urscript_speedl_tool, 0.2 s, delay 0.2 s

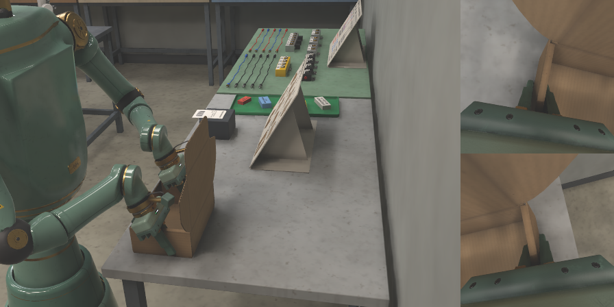R -178 781 1038, 44 89 -8, -20 1 -98, 10. L -142 782 1269, 45 89 -11, -20 -2 -98, 18. Base. Camera 805, -2 45 89, 100 4 0

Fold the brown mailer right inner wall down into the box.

speedl(in_tool([-0.004, -0.001, 0.008, 0.00, 0.00, 0.00]), a=5) # right
rq_move(235) # right
speedl(in_tool([-0.011, -0.002, 0.022, 0.00, 0.00, 0.00]), a=5) # left
rq_move(220) # left
set_base([0.000, 0.000, 0.00])
